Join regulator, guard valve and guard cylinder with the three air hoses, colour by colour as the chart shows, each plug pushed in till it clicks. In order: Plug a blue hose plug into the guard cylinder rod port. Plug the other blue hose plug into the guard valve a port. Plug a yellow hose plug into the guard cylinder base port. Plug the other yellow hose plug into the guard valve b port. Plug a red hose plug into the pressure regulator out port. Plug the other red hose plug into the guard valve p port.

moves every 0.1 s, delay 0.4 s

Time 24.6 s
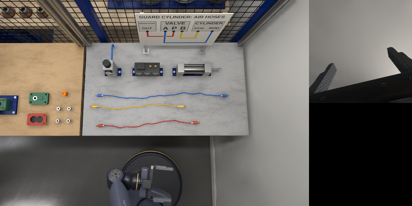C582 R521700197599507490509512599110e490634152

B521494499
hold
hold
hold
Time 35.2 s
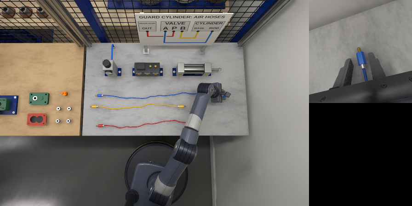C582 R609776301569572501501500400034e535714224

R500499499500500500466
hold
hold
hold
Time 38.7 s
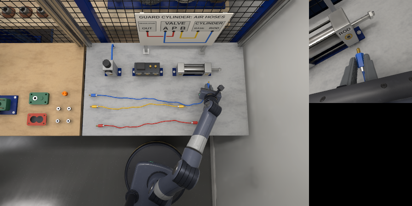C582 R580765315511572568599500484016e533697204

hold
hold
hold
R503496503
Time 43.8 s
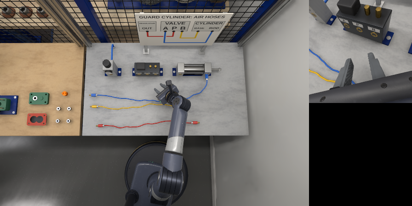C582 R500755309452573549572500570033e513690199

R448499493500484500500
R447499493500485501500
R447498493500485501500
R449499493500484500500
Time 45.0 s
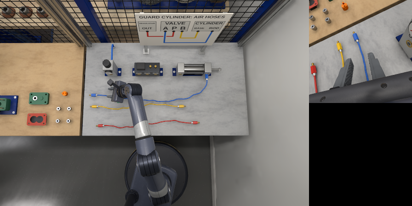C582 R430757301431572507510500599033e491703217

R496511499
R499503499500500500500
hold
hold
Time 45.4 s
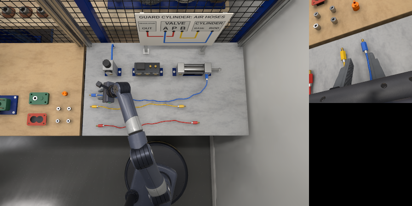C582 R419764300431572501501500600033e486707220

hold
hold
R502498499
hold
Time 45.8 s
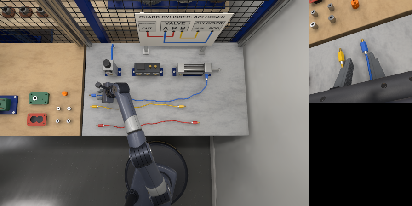C582 R417768300431572500501500600033e485708221

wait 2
R489506503
R477514506
R476519505500500499500
R482517504
R487515502
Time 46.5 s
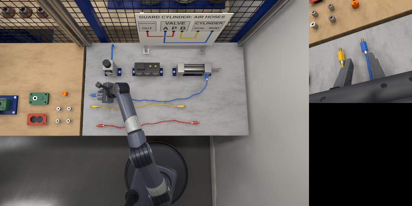C582 R417767300431572500501500600033e486708221

R491513500
R496507499
R499502499
hold
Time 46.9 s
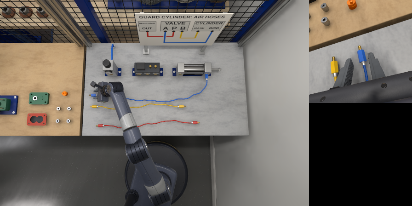C582 R407776303431573500501500600033e479716225

R500499499500501500467
hold
hold
hold
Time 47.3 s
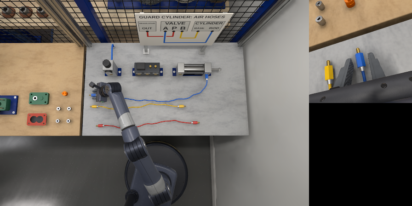C582 R405779303431573500501500600033e478717226

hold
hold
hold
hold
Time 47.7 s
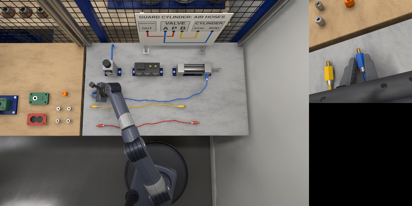C582 R405779303431573501502500600017e478717226

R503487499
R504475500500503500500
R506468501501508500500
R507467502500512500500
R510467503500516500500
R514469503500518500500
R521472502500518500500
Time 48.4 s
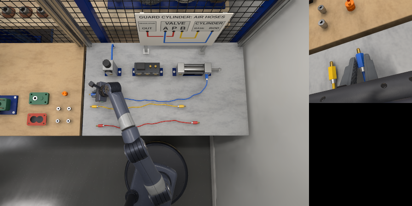C582 R406772303431573503505500600017e480713223

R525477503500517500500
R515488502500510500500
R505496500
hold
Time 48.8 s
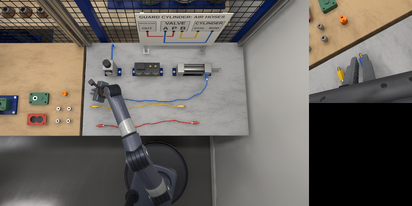C582 R411758305434572520529500596002e484702214

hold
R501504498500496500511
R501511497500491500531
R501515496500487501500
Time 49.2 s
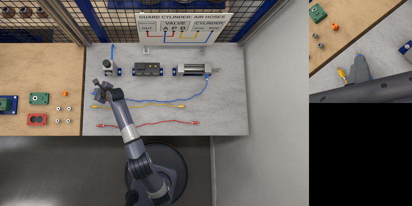C582 R416754306437572528541501591000e486700211

R500516495501484501525
R500516495501483501500
R501515496500484501500
R501514496500487500500
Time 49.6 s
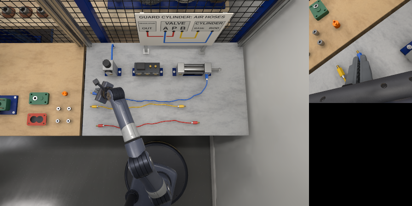C582 R417757305435573524535501594008e486701213

R501511496500490500500
R501505497
R501501499
hold
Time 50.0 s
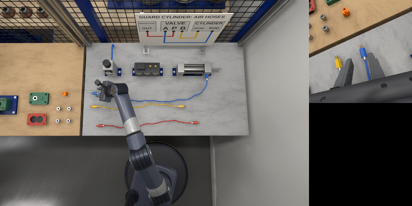C582 R417765303431572506509500600033e485708221

hold
R491508502501504500500
R482516505501508499500
R482519505500507499500
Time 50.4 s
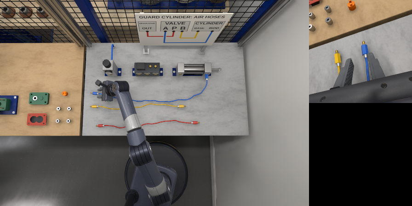C582 R417768303430572501502500600033e485710222

R486518504500504500500
R490515502500502500500
R492511500
R496506500
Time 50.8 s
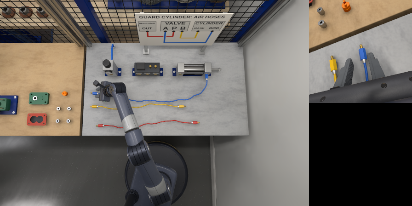C582 R411774305431572507510500599033e482712223

hold
R501499499
R501499499500500500467
hold
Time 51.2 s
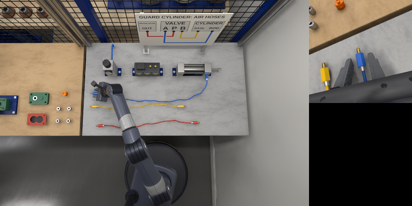C582 R407779306432572508512500599033e479715224

hold
hold
hold
hold
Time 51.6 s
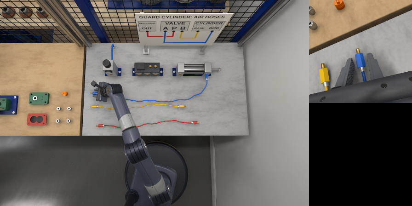C582 R407779306432572508512500599020e479715225

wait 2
R502488499501501500500
R504477499501503500500
R506470499500507500500
R507469500500511500500
R510468501500514500500
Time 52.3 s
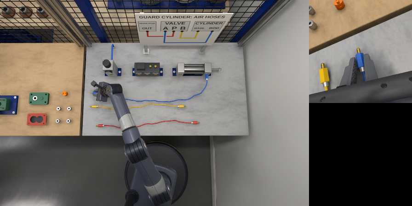C582 R407777306432572509513500599017e479714224

R514468502500516500500
R521471502500518500500
R526476502500518500500
R531482502500517500500
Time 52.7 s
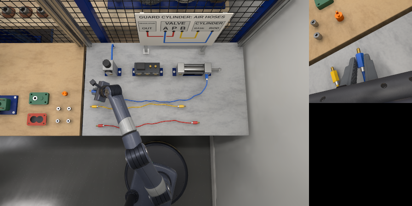C582 R410764306434572519528500596017e482706217

R534489501500517500500
R536494501500518500500
R536497501500518500500
R537499501500517499500
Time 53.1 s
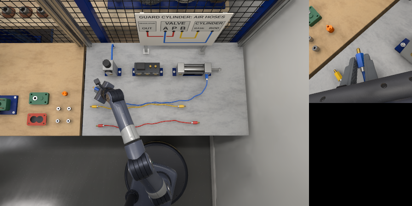C582 R421754308441572536552500585017e487697208

R538500501500517499500
R538499501500518500500
R539499501500518500500
R538500501500517499500
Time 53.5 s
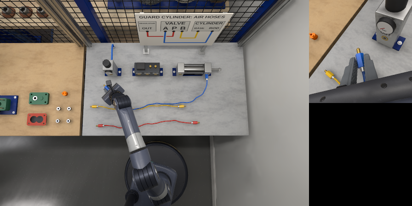C582 R437752309453572551573500568017e493691200

R537502502500518499500
R538505503500518500500
R537509504500518500500
R533514506500518500500
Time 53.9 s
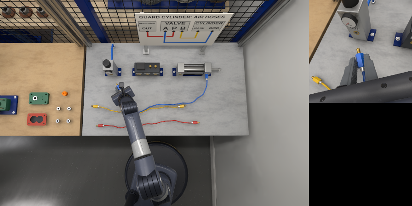C582 R453752309468572562588500547017e497688194

R528519508501517500500
R520522509501514499500
R514522509500512499500
R508520508500508500500
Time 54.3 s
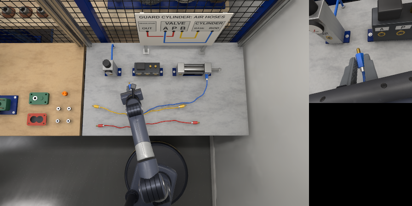C582 R469757312485572568598500521017e498687193

R504518507500505500500
R502511504
hold
hold
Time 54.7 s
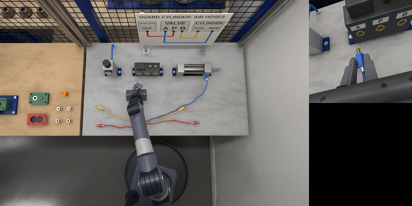C582 R475766316498571570600500504017e497690199

R502496505
R504493512499500500500
R504493515
R503493514499500501500
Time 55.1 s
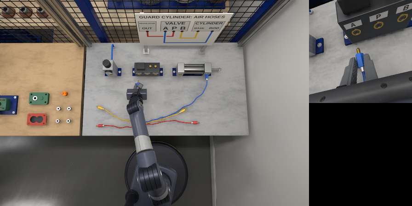C582 R475769317499571570600500502017e496691201

R502496511
R501498509500500500500
R501499509
R501499510
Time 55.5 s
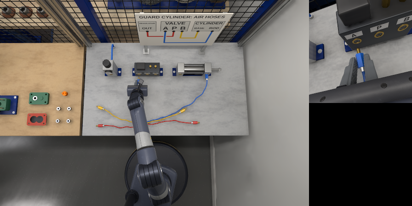C582 R477767323499572569600500501017e496693204

R500498512
R500498515
R500498511
hold
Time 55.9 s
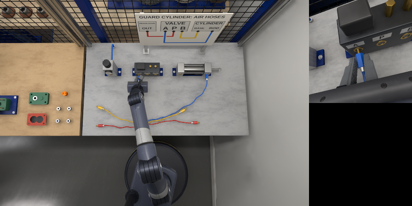C582 R477767327499573568600500501017e496696209

R500498506
hold
hold
R500498501
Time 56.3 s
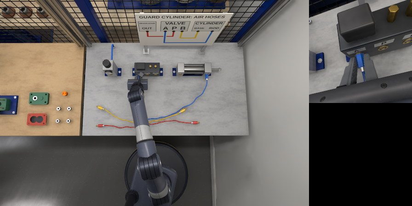C582 R477767330500574567600500501017e495698211

R500498497
R500498496
R500498496
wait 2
R500498496500500500517
hold
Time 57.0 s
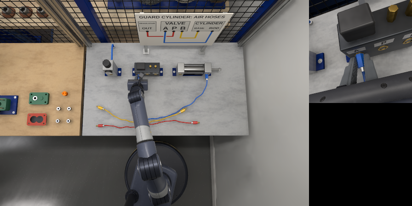C582 R477767330499573569600500501017e495697210

hold
hold
hold
hold
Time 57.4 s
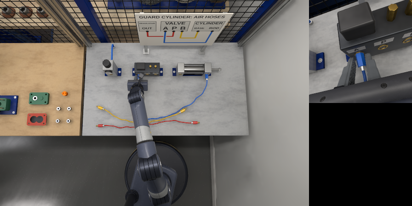C582 R477767329499572569600500501032e495696209

R501491491
R502483483
R504478476500502500500
R509478471499506500500
R518481466499511500500
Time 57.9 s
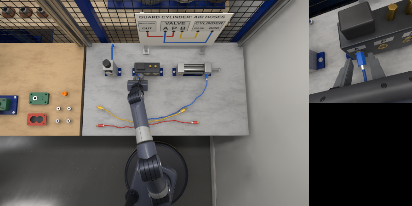C582 R477765327499573569600500501034e496695208

R527487465499516500500
R533494466500519500500
R537499467500519500500
R539502468499519500500
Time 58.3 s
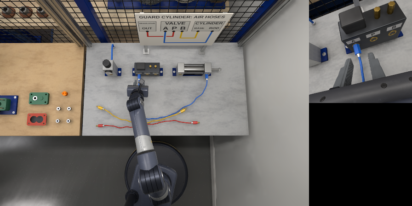C582 R481757315505573568600500492034e498689196

R539502468499519500500
R539502468499519500500
R538502468499519500500
R538502468499519500500
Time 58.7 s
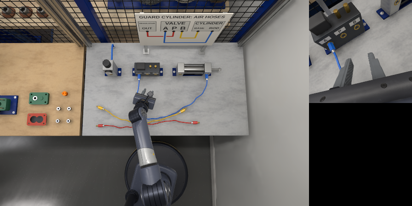C582 R496755301524573564594500465034e501684185

R538502467499520500500
R538505467499520500500
R537508469499519500500
R534512474499517500500
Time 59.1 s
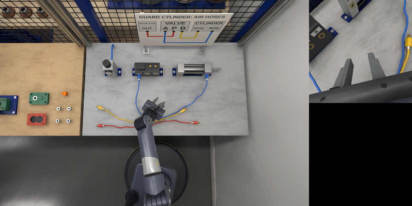C582 R513756287540574554580500440034e504682177

R529516480499514500500
R522519488500510500500
R514519495500506500500
R507512498
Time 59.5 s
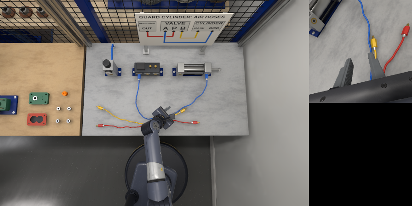C582 R529760274553575540560500420034e506681173

hold
hold
hold
hold
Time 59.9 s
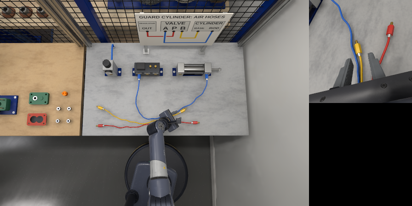C582 R535767271557575534552500414034e507682176

hold
R500500500
hold
R500500500
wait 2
R508507507500500500489
R516515514
R518518515
R514516511
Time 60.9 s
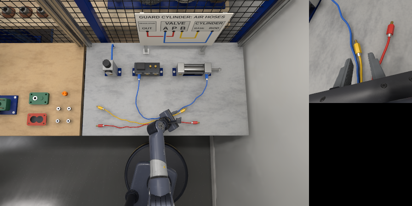C582 R535767271557575534552500415034e507682176

R510514507
R508513505
R505507502
hold
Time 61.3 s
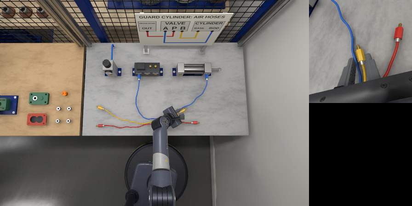C582 R542774277557575534552500414023e508684185

R501501500500499500500
R501501500500499500478
hold
hold
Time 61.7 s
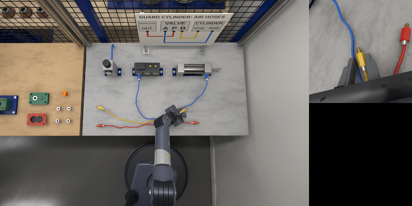C582 R544778278557575534552500415023e508685188

hold
hold
hold
R500493505500498500500
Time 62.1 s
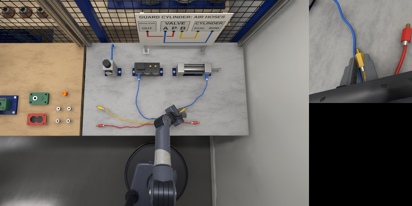C582 R544778279556575535553500415017e508685188

R500485512500495500500
R499480516500491500500
R498480517500486500500
R498481518500483500500
R498481519500482500500
R497481521500482501500
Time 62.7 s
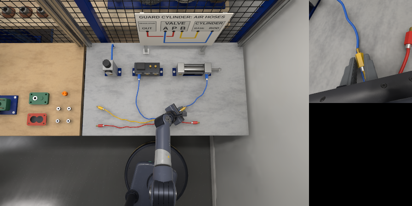C582 R544774282554575538557500418017e509685187

R496483522500482501500
R496486524501481500500
R496488526501481500500
R495493526500482500500
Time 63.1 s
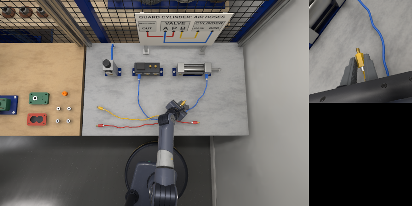C582 R543765291543575550576500435017e510684185

R495499526500481500500
R495505526501481500500
R495509524501482500500
R495512520501482500500
